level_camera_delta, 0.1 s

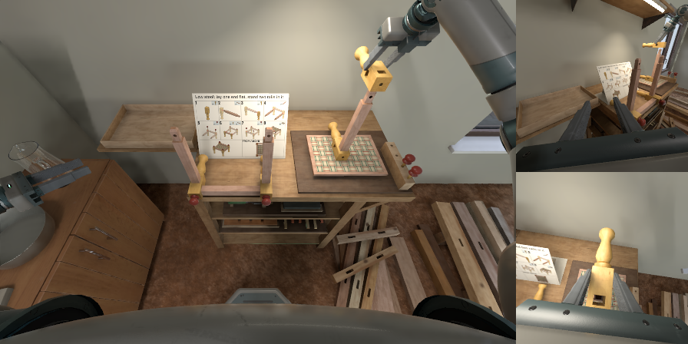R 387 346 675, 0 86 50, 100 0 1, 50. L -558 520 390, 61 24 75, 79 -16 -59, 54. Base. Head 0 54. Camera 794, 0 81 58, 100 0 0

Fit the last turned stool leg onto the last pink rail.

R501522500500500500490 L500500500 B500500500
